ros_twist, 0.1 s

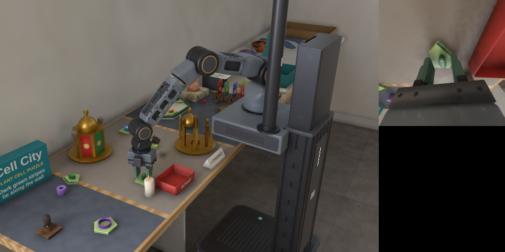R 280 519 833, 0 -1 -100, -95 -31 1, 38. Base. Camera -621 1492 1693, 52 -73 -45, -82 -58 0

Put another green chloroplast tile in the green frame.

twist: {linear: {x: 0.001, y: -0.002, z: -0.015}, angular: {x: 0.00, y: 0.00, z: 0.00}}
gripper: {position: 0.038}
cmd_vel: {linear: {x: 0.000, y: 0.000}, angular: {z: 0.00}}
